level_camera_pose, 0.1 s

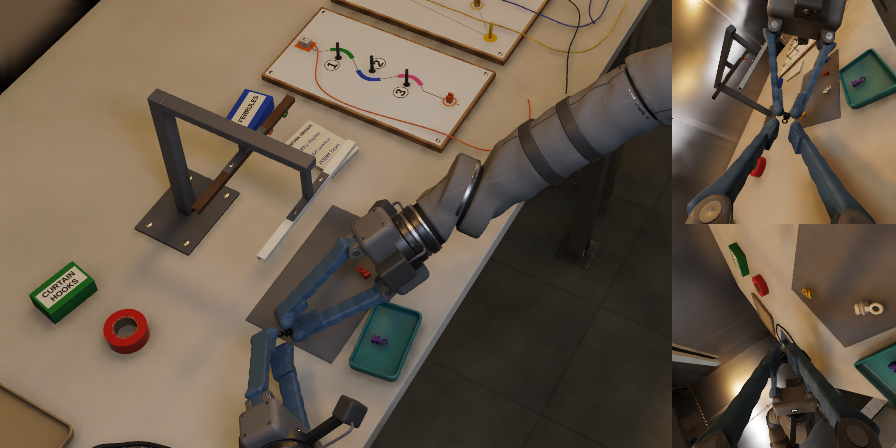R -102 1063 672, -83 38 -42, 47 87 -14, 9. L -125 1069 640, -13 23 96, 47 87 -14, 16. Camera 1142, -4 79 61, 100 5 0
R475766418417538458547587486009 L469767410487523596547587486016

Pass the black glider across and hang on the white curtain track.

R475766418417538458547587486006 L468768413
